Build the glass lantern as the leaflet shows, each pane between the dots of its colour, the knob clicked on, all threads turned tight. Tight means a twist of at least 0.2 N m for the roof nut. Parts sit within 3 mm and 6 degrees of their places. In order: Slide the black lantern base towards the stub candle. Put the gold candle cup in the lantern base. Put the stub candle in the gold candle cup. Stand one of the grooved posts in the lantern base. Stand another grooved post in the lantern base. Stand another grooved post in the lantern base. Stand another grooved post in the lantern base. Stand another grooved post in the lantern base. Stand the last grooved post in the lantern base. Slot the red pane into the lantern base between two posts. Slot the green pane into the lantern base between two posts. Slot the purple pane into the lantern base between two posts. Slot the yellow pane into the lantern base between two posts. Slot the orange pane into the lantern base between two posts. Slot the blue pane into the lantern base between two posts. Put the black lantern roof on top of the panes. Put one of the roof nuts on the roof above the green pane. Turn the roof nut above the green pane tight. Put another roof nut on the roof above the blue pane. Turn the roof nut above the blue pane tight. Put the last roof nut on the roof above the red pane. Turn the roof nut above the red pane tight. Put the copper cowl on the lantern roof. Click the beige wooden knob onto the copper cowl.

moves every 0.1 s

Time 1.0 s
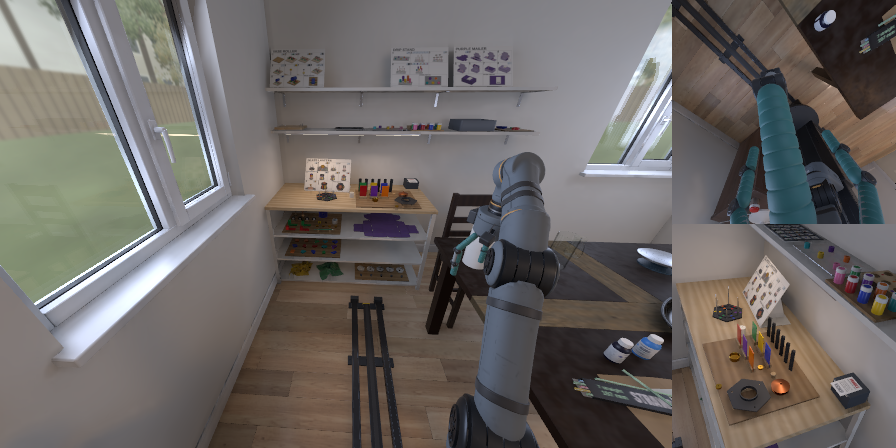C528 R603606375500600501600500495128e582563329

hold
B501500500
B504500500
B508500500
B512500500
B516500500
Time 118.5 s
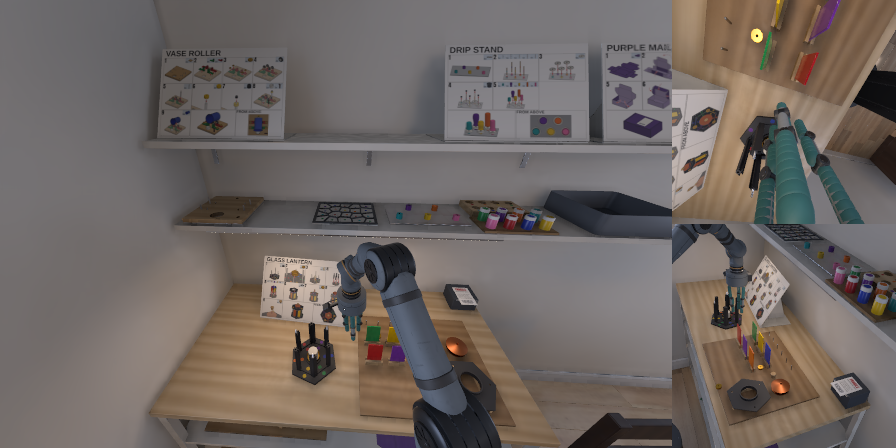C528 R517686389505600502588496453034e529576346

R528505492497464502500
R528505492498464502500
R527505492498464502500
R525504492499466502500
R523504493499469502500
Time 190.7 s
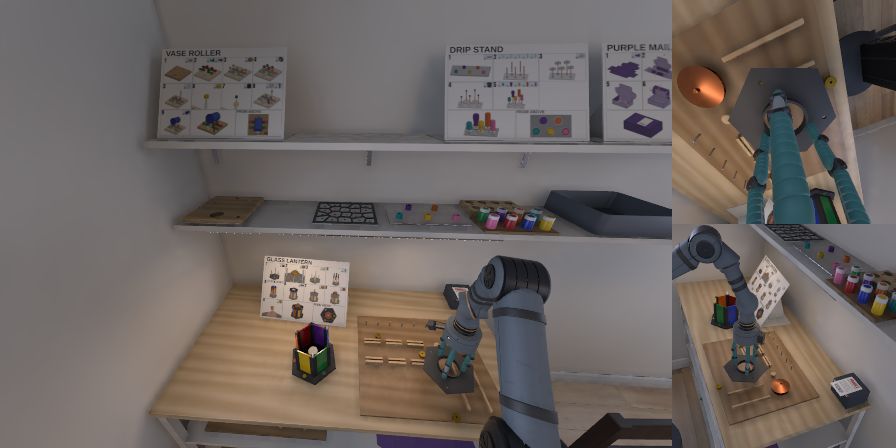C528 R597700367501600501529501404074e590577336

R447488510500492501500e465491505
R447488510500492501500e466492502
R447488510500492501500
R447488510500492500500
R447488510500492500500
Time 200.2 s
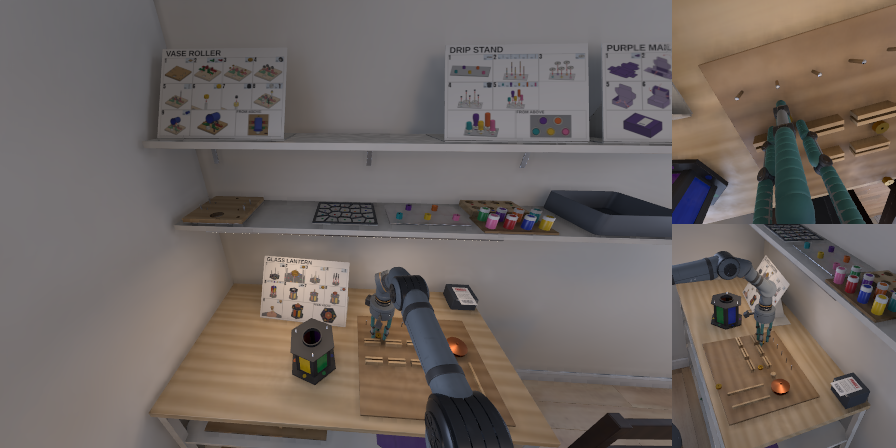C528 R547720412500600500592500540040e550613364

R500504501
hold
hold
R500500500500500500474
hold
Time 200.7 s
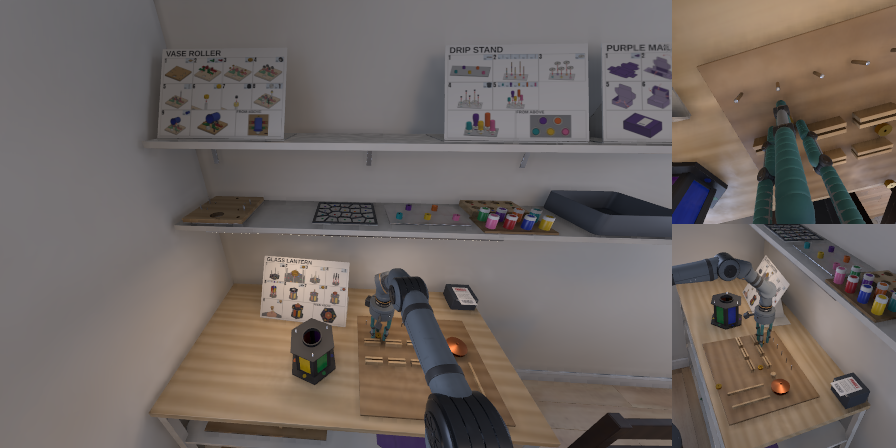C528 R547721413500600500592500540039e550614364

hold
hold
hold
hold
hold
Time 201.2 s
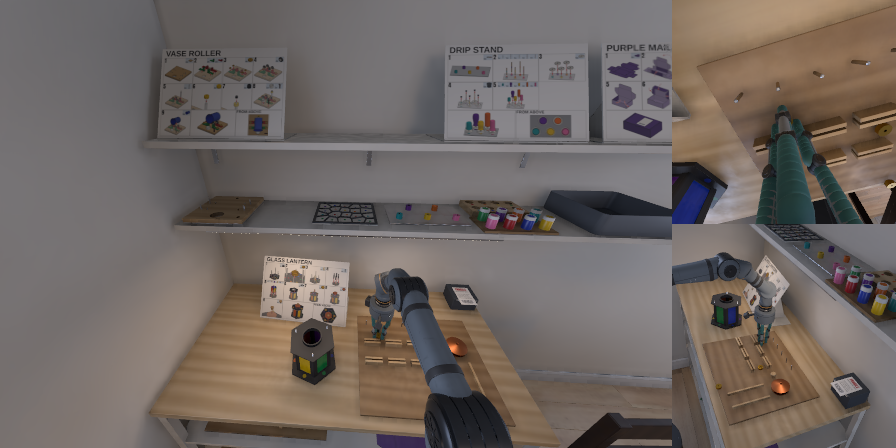C528 R547721413500600500592500540024e550614364

hold
R500488500
R498475498500497500500
R487469491500485500500
R474470484500472500500
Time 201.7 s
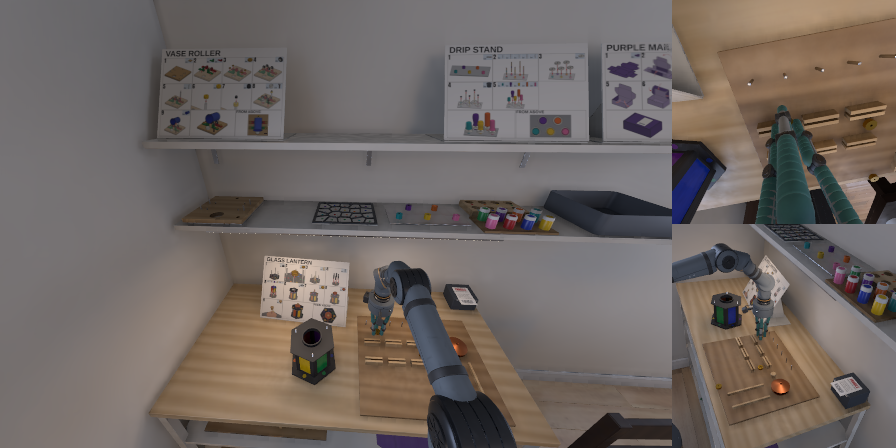C528 R543711410499600501584500554024e549606362

R466471479499464499500
R464473477499461499500
R463473477499459500500
R463473477499459500500e482478482
R463474477498459500500
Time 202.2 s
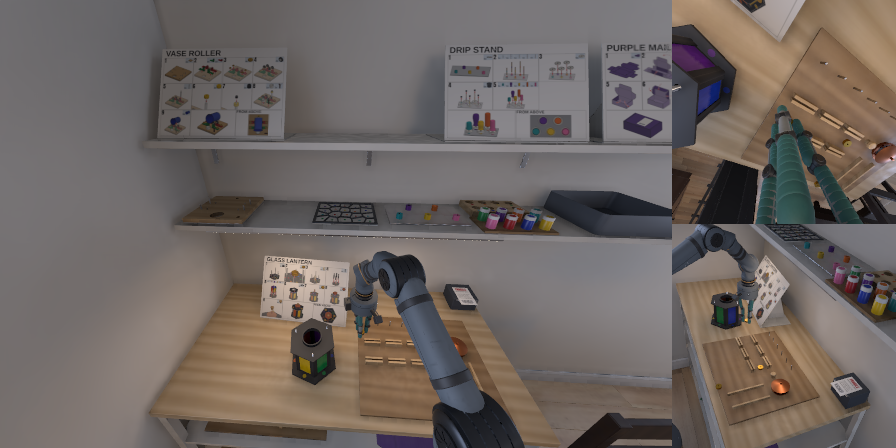C528 R523696398500600502525498597024e539589353

R463475477499459500500
R463476477499460500500
R461477477499459500500
R460481476499459500500
R460484475499460500500
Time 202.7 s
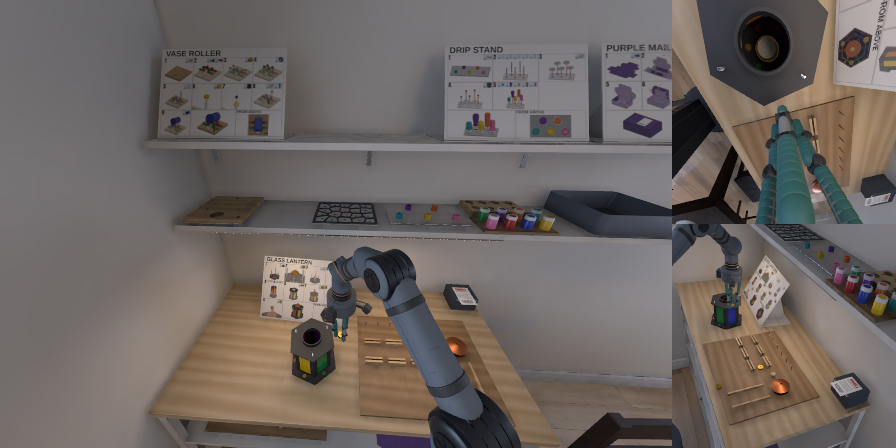C528 R502684385500600501451499587024e528579343

R460486475500460500500
R461486476500461500500
R464488478499465500500
R469489481499470500500
R476493485500476500500
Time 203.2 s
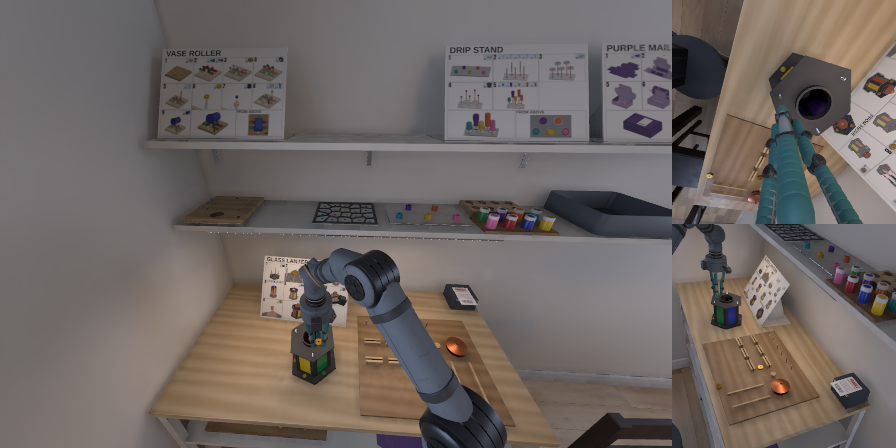C528 R483677373500600501408499539024e517574335

R482496489500482500500
R490501494500490500500
R496506498500496500500
hold
R500502500500500501500
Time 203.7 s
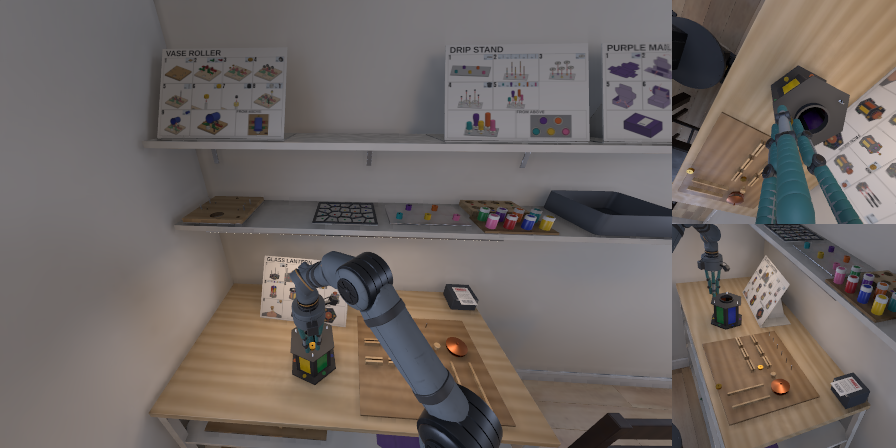C528 R479678371500600501403500526024e514574333

hold
hold
hold
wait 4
R500508500
R501515499
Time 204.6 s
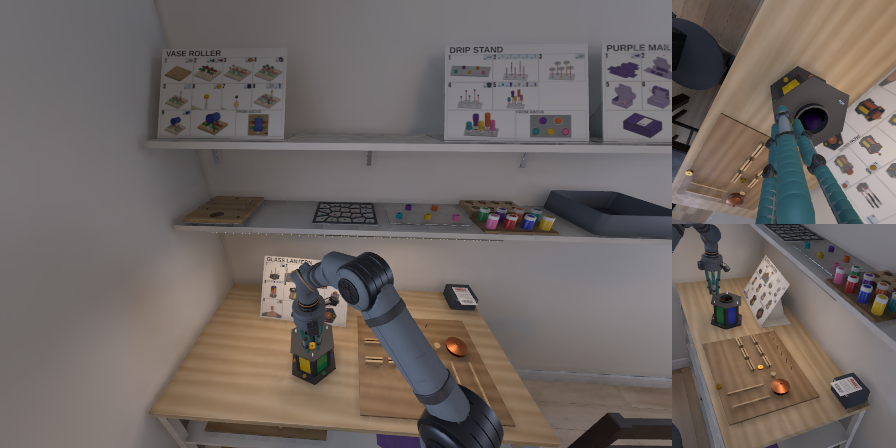C528 R479680371499600501403499526024e513575334

R501516500
R500511500
hold
hold
hold
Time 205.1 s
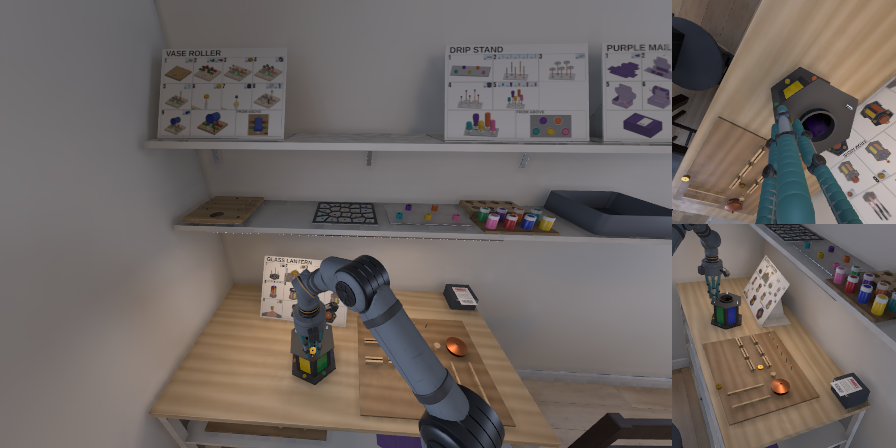C528 R480685370499600501403499526024e513577335

R500500500
R500501500
R500503500
R500504500
R500505500
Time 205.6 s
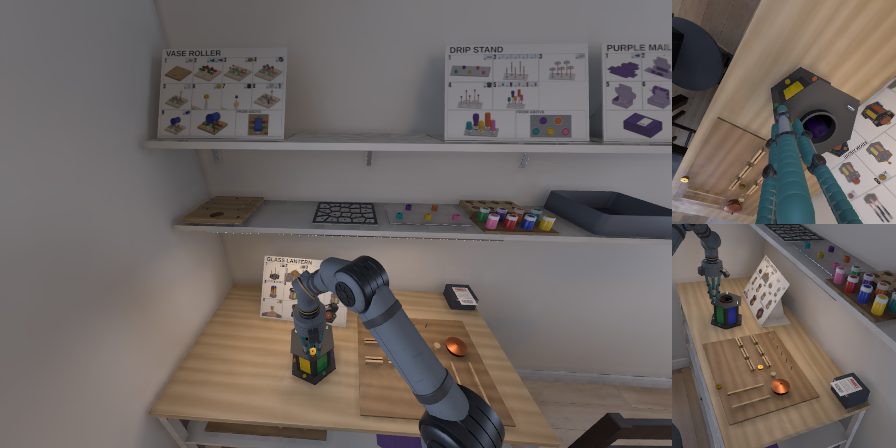C528 R479686370499600501403499526024e512578335

R500505500
R501506500
R501506500
R501505501
R501503501
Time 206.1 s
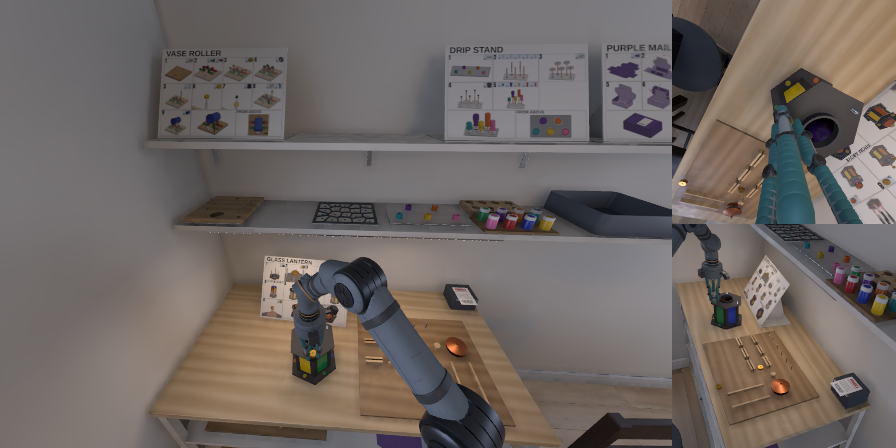C528 R479689370499600501403498526024e512579336

R501499500500500500500
hold
hold
hold
hold
hold
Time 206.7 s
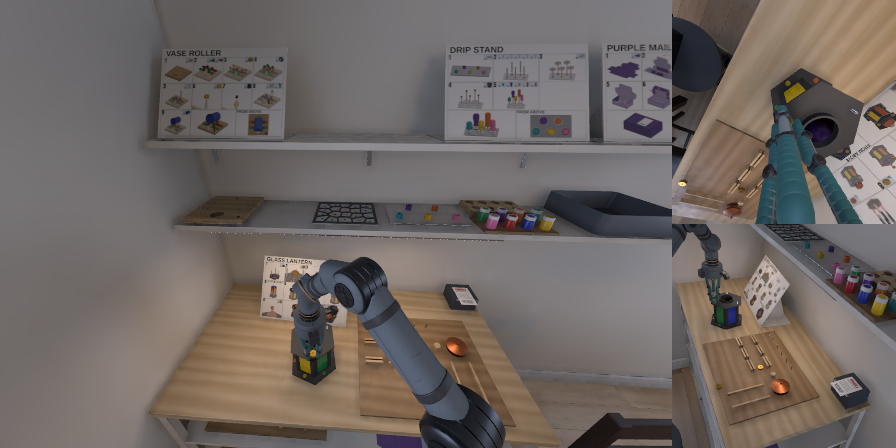C528 R479689370499600501403498526024e512579336

R501500501500524500500
R501500501499549500500
R501500501499558500500
R501500501500559500500
R501500500500558500500
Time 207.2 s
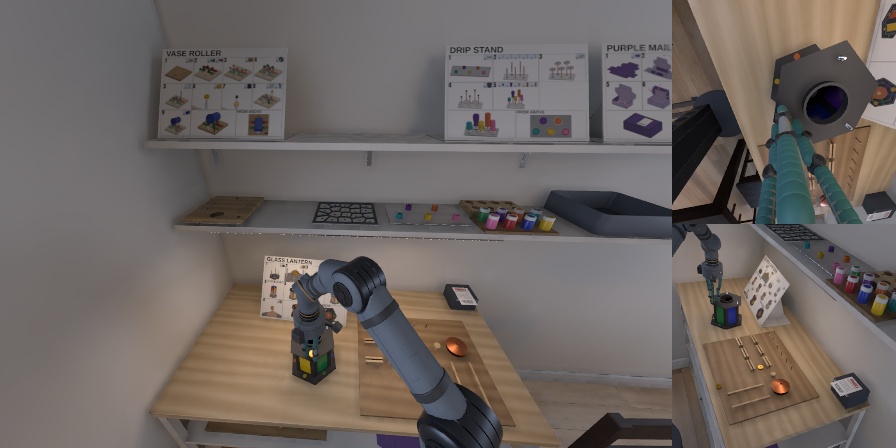C528 R479689370499600501460498592024e511579336

R501500500500558500500
R501500500500558500500
R501499500500559501500
R501500500500559501500
R501500500500559500500
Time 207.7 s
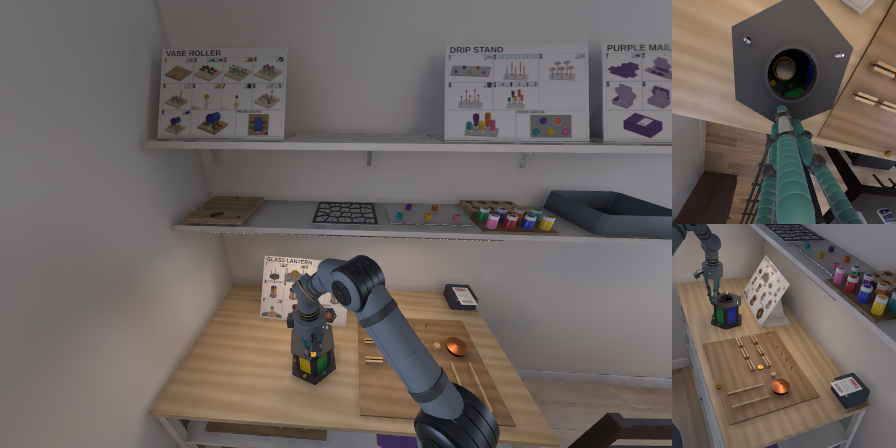C528 R479689371499600501563499578024e511578336

R501500500499559500500
R501499500500558501500
R501499500500557500500e502500499
R500500500500558500500
R500499500500558501500
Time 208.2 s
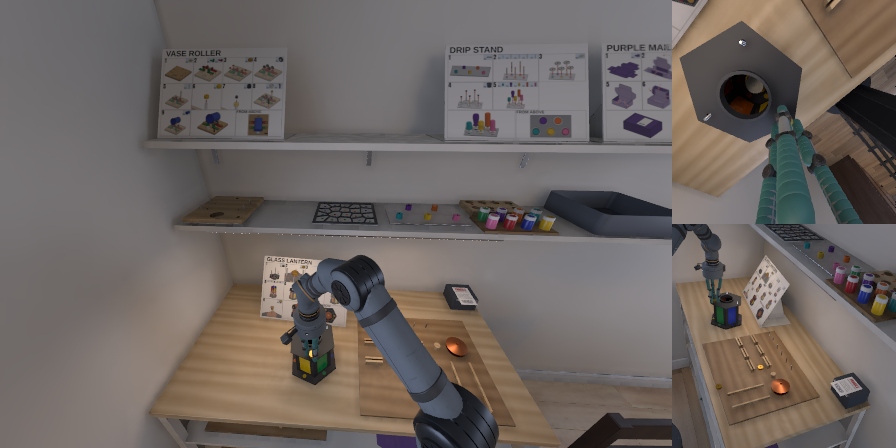C528 R479689371499600501598501479024e510578337

R500499500500558501500
R500499500500558500500
R500500500500559500500
R500500500500558500500
R500500500500557500500
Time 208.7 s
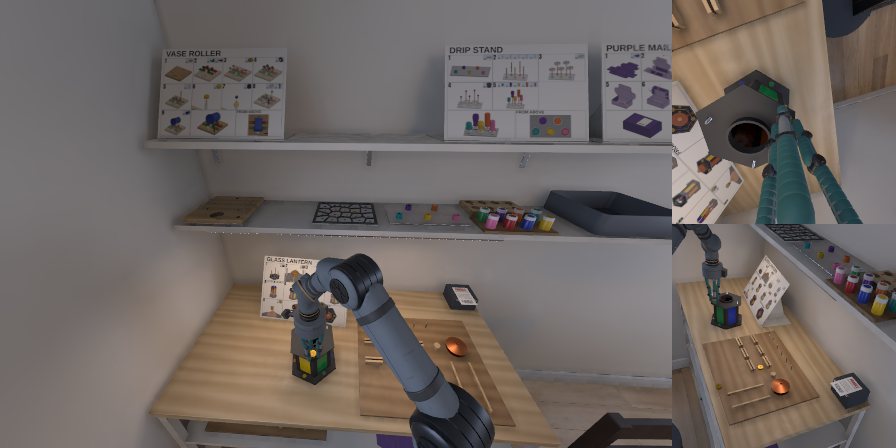C528 R480689370499600501526501404024e510578337

R500499500500557500500
R500499501500558500500
R500499501500558501500
R500499501500554501500
R500499501500533500500
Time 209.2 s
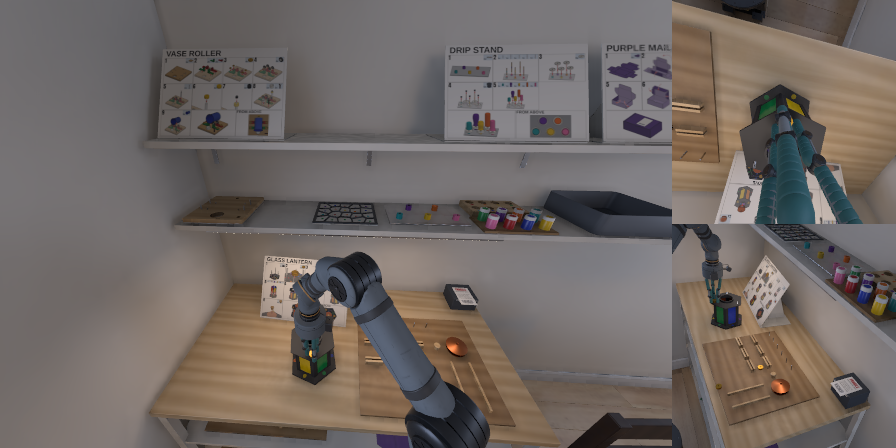C528 R480689370499600501436500423024e509577337

R500499501500511500500
R500499501500502500500
hold
hold
R500500501500499500510
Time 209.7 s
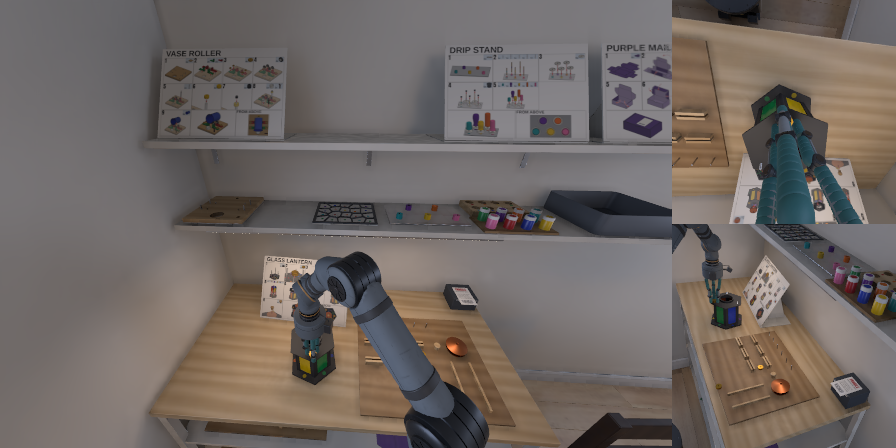C528 R480689370499600501428500430024e509576337

R500500501500499500507
hold
hold
R500500499500496500500
R500500499500475500500e503503499
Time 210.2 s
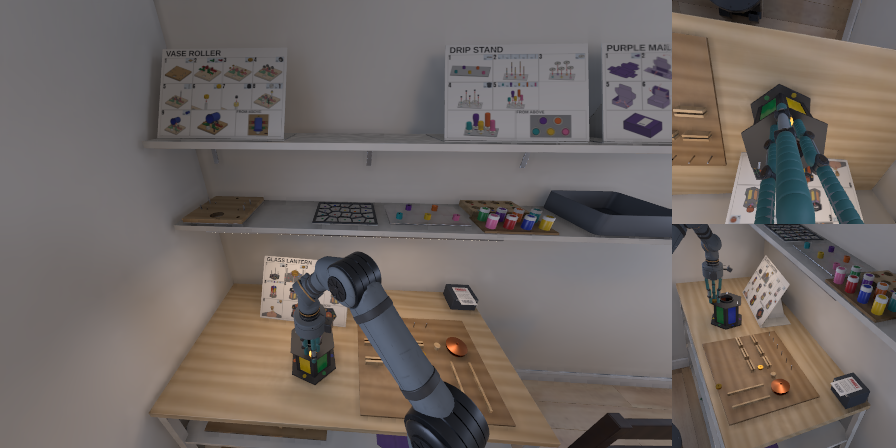C528 R479689370499600501430500428031e509577337

R500500500500453500500
R501500500500443500500
R500500500500442500500
R499500500500441500500
R499500500500441500500
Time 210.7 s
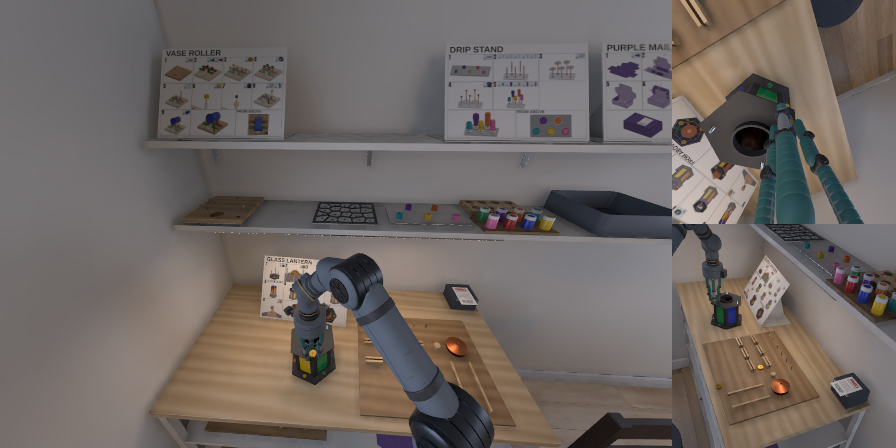C528 R479689371499600501534501406031e510577337

R500500500500440500500
R501500500500441500500
R501500500500442500500
R500500500500442500500
R500500500500441500500
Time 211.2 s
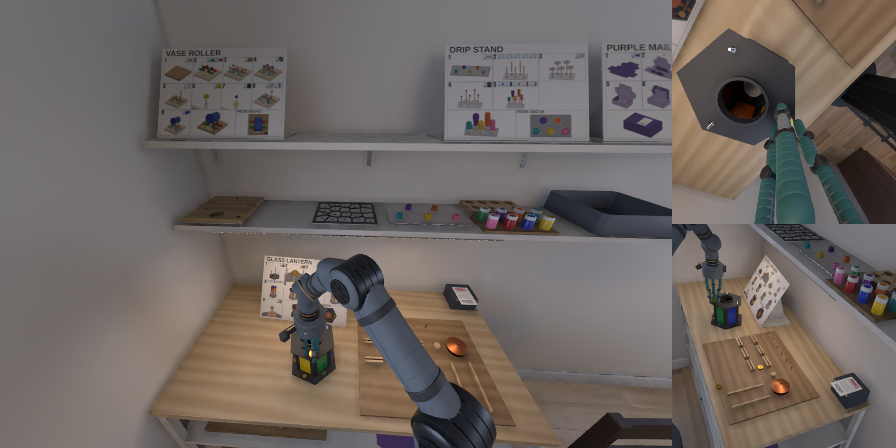C528 R480689370499600501599501489031e510578337

R500500500500442500500
R500500500500441500500
R500500500500441500500
R500500500500441500500
R500500500500441500500
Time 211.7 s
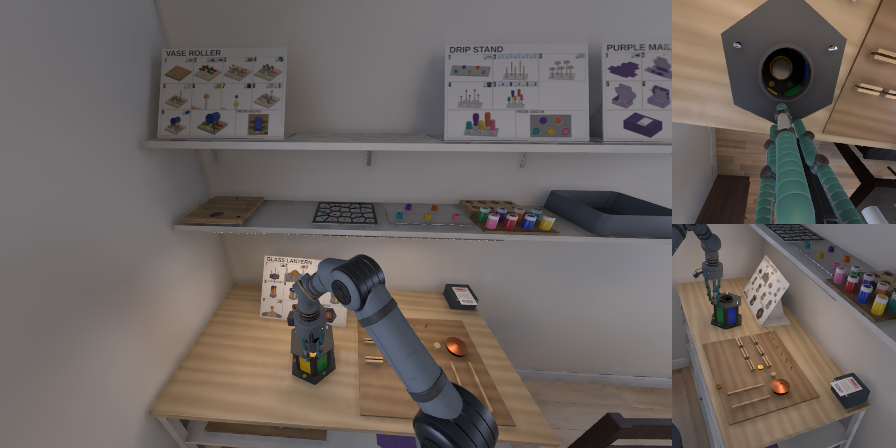C528 R480689370499600501563500578031e511578336

R500500500500442499500
R500500500500442499500e501504500
R499500500500441500500
R501500500500441500500
R501500500500441500500
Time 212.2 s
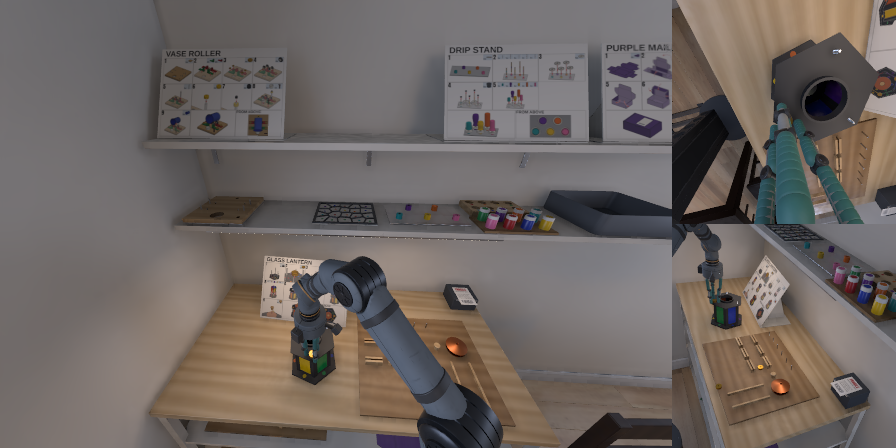C528 R480689370499600501449499586031e511579336

R500500500500441500500
R499500500500441500500
R500500500500446500488
R500500500500466500500
hold
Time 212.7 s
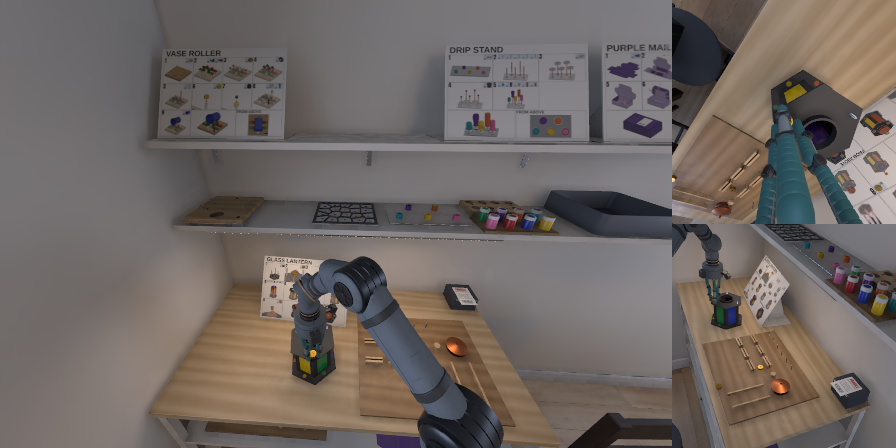C528 R479689370499600501401498516025e512579336

hold
hold
hold
R501500500500525499500
R501500500500549499500
R501500500500558500500
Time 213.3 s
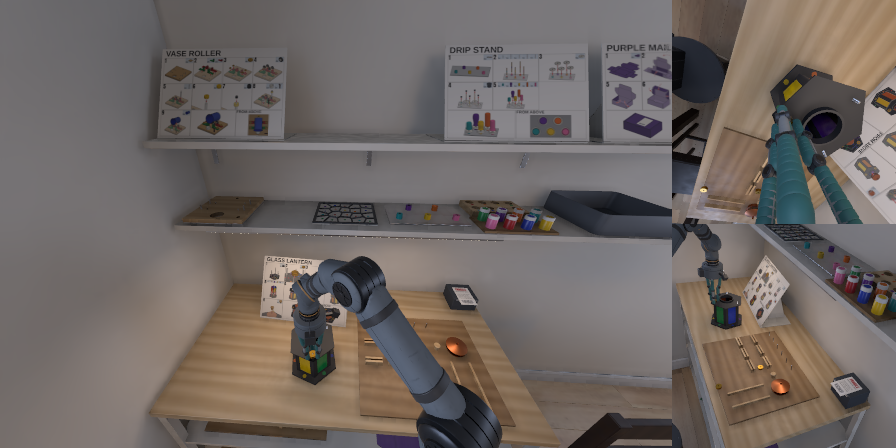C528 R479689370499600501414499550024e511579336

R501500500500559500500
R501500500500559500500e501502500
R501500500500559500500
R501500500500558500500
R501500500500559500500
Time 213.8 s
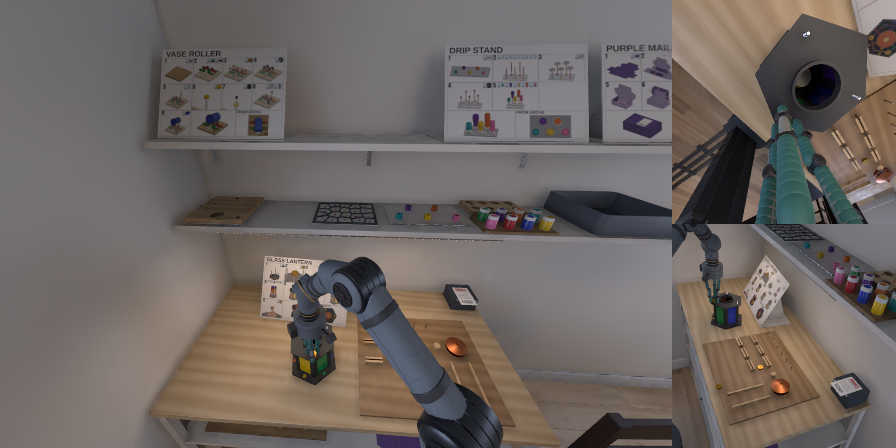C528 R479689371499600501507499600024e511579336

R501500500500559501500
R500500500500560501500
R500500500500559500500
R500500500500559500500
R500500500500559500500
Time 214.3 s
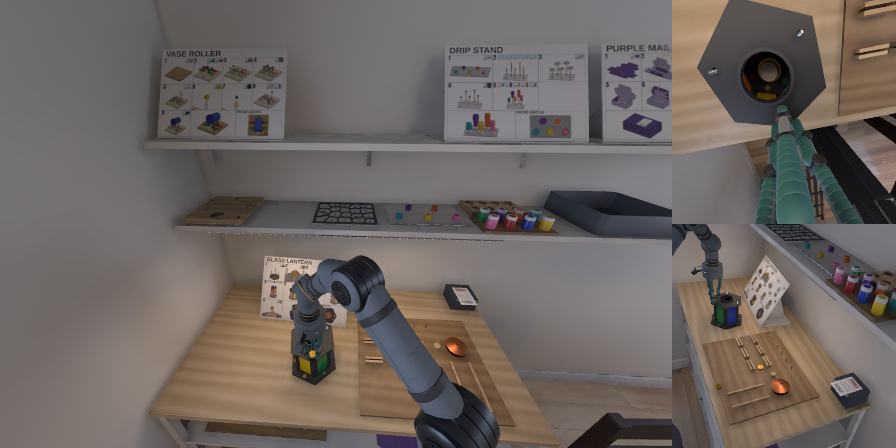C528 R480689370499600501592500538024e511579337

R500500500500560501500
R500500500500559501500
R500500500500558500500
R500500500500559500500
R501500500500560500500
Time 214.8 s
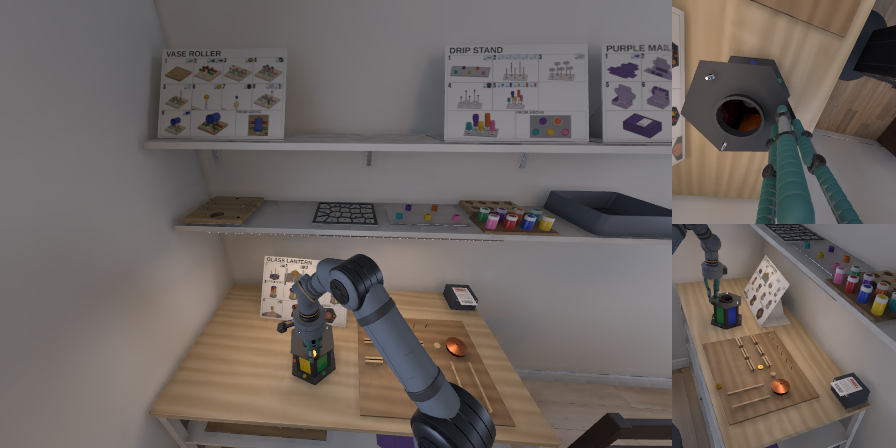C528 R480689370499600501575501433024e510578337

R501500500500558500500e502501499
R501500500500559500500
R501500500500559500500
R501500500500559500500
R501500500500559500500
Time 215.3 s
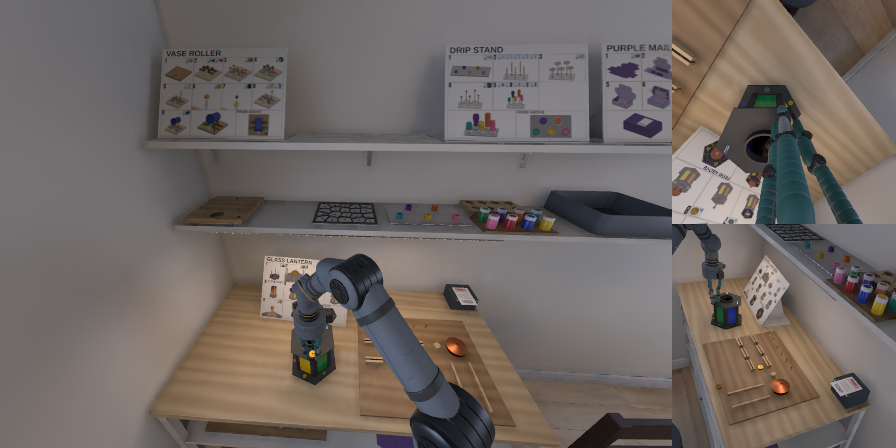C528 R480689370499600501474501404024e510578337

R501500500500555500500
R501500500500534500500
hold
hold
R502500500500500500500
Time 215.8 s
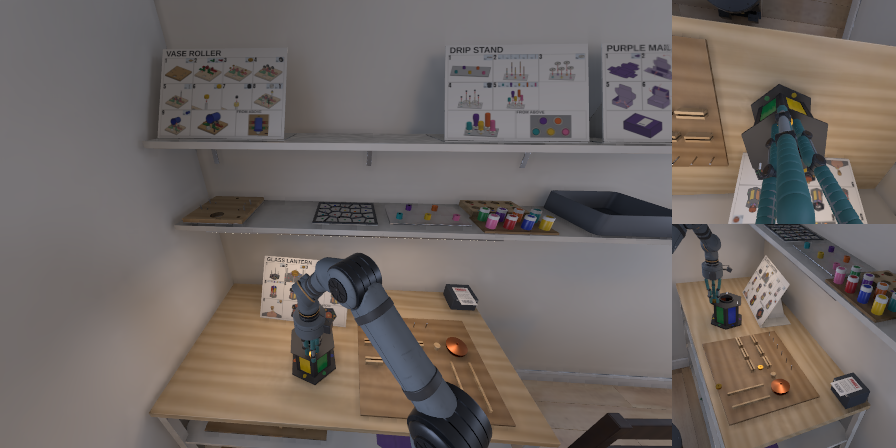C528 R479689370499600501429500430024e509577337

R502500500500500500510
R501500500500500500506
hold
hold
R500500500500495500500
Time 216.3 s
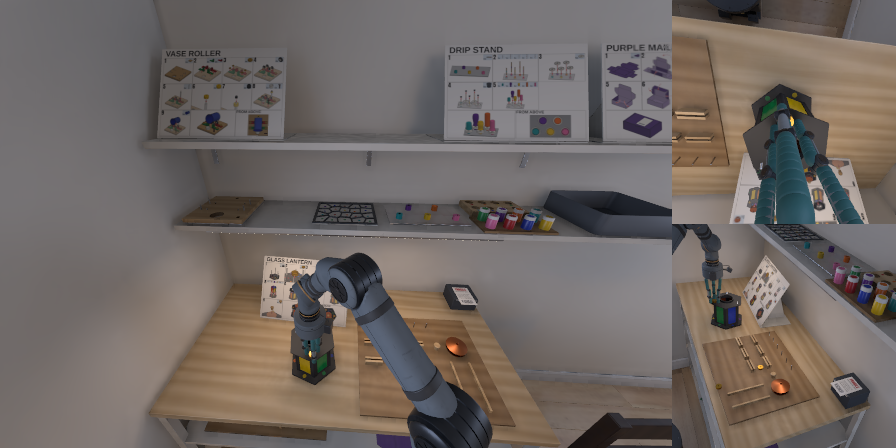C528 R480689370499600501429500430030e509577337

R500500500500475500500
R500500500500453500500
R500500500500443500500
R500500500500441500500
R499499500500441500500
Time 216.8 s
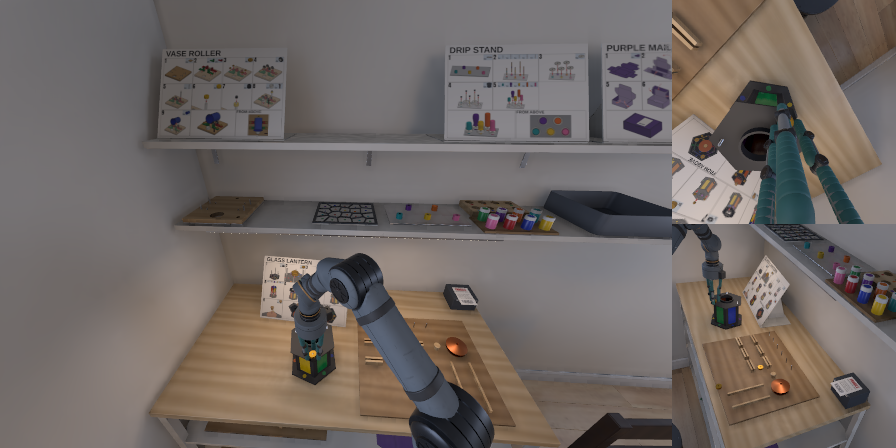C528 R480689370499600501512501401030e510577337

R499499500500441500500
R500500500500441500500
R500501500500441500500
R500500500500442500500
R500500500500441500500
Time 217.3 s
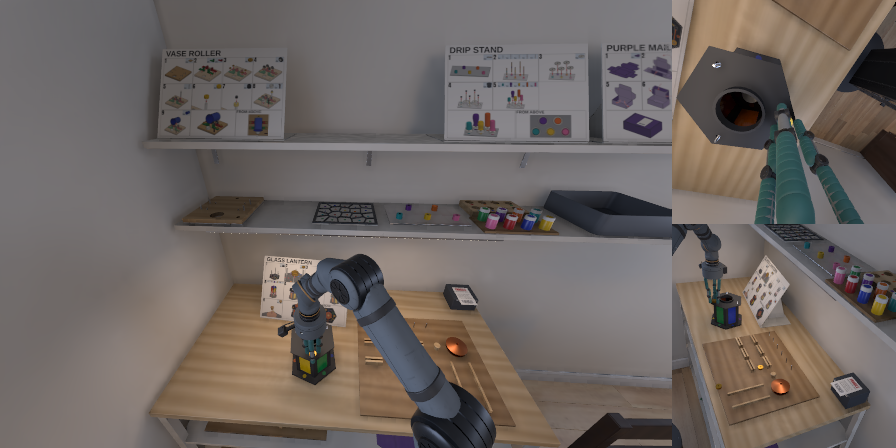C528 R480689370499600501594501467030e510578337

R500500500500441500500
R500500500500441500500
R500500500500441500500e503505500
R500500500500441500500
R501500500500442500500
